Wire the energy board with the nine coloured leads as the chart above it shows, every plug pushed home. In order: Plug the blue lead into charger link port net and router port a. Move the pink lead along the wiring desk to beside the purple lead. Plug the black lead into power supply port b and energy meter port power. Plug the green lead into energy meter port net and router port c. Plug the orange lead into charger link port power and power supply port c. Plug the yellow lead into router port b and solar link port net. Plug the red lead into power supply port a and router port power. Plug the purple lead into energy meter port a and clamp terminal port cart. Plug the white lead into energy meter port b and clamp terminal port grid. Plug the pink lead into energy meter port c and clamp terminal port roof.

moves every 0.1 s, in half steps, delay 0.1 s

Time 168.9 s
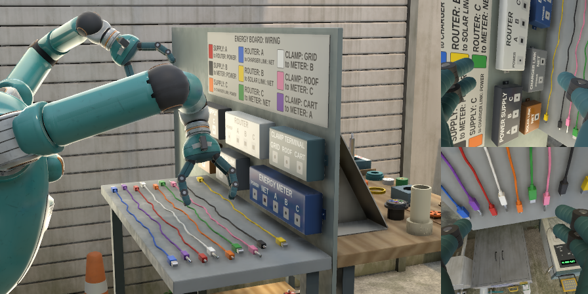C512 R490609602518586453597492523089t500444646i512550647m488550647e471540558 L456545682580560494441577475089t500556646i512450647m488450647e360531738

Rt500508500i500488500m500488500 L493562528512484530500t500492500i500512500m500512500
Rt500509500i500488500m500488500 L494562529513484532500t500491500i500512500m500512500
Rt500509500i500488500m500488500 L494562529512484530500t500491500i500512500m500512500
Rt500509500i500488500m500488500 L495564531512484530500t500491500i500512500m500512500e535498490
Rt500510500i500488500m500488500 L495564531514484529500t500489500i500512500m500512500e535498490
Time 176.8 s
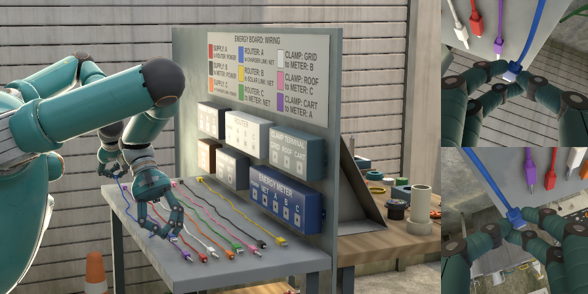C512 R467619575536574444593473524000t500490643i512514647m488496641e469537550 L416620714493575566414528458000t500510644i512486647m488504641e390541733

R509434542500466500500t500513494i500480491m500497498 L548462479500534496500t500487494m500502499e500474487
R516432548500466500500t500512495i500482492m500498499 L560470482500534496500e503486492
R519432549500466500500 L567472483498536496500e502484490
R519436549498466501500 L569476483499536498500
R521434550500466500500 L571476482498536496500
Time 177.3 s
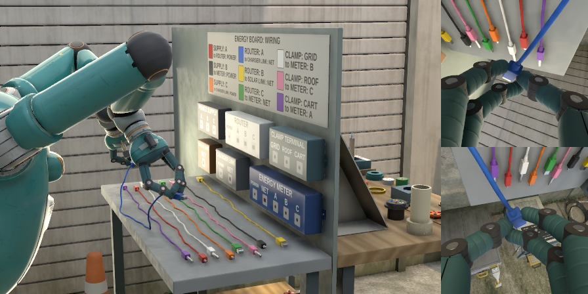C512 R471600588552574458580473553000t500490644i512514647m488496641e463525550 L431610709518575564406531489000t500511644i512486647m488504642e389533730

R521434548500466500500 L569478483498536496500
R519434549500466500500 L568478481500536496500
R520434550500466500500 L567482479500536496500
R520438550500464500500 L567490473498536496500e506498495
R516444552500464500500 L566496466498536496500e512498492
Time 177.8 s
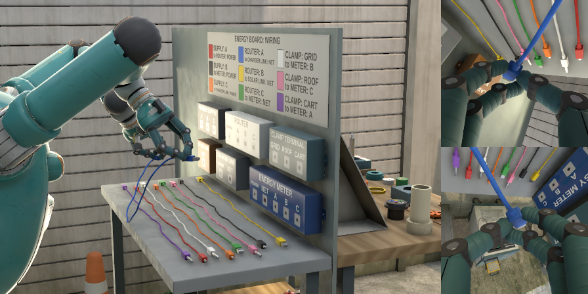C512 R477582603563575477559473576000t500490644i512514647m488496641e458518547 L451605703540574553408534521000t500511644i512486647m488504642e389532729

R507462561500466500500 L565502465497536495500e514506493
R498480570499466498500 L563506465497536495500t500485493i500522490m500504498e513508496
R491496575499466498500 L559506476498536496500t500482491i500525488m500507496
R490506578500464500500 L557506489498536496500t500478488i500527486m500509494
R500510571500464500500e507508523 L554506497498536496500t500475486i500530484m500511493
